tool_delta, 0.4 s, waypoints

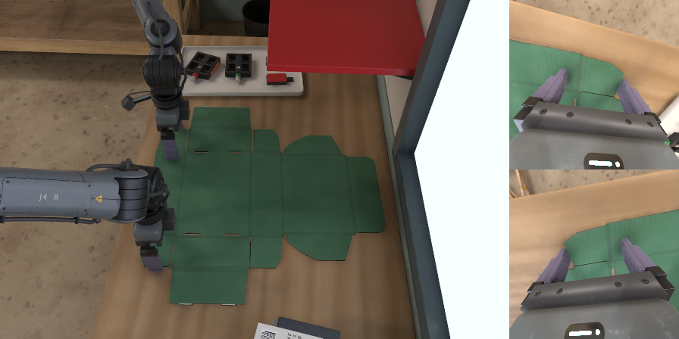R -200 923 559, 0 100 3, 1 -3 100, 94. L -196 923 855, 0 100 -3, 1 3 100, 94. Base. Camera 937, 0 77 64, 100 0 0

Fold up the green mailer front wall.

R556498500498500503500 L548492500501500503500 B500500500
